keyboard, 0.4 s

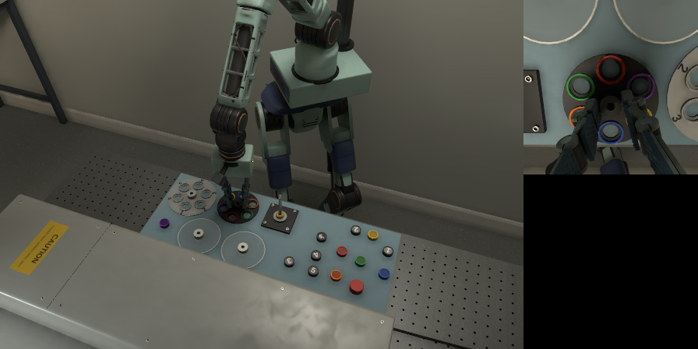R -89 911 757, 0 100 0, -99 0 10, 27. Camera 941, -2 73 68, 100 2 0

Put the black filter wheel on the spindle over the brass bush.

> x13
